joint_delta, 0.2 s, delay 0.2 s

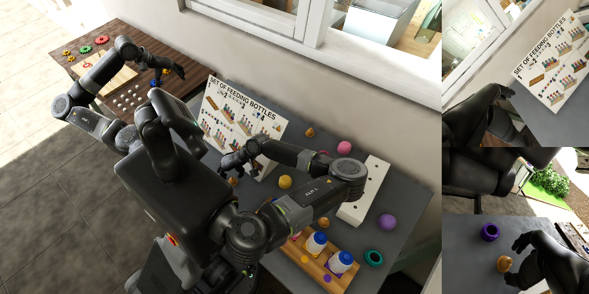R joints 87 21 -105 114 105 -48 -48, 249 42 50, 0 0 -100, -64 76 0, 46, tips 15 16 124, 23 78 125, 7 77 125, -10 40 66, -22 39 60. L joints 100 103 -70 118 104 -77 -2, 330 434 293, 0 -1 -100, -94 34 0, 96, tips 15 12 123, 21 -106 124, 4 -106 125, -13 -107 122, -28 -104 102. Torso joints 277. Base. Camera -105 -338 974, 38 45 -81, 67 -74 -10

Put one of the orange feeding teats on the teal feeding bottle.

R476492472479480524482491t501505499i500497500m500497499r500500499l500500500 L501499502500501498501500 T499 B500500500
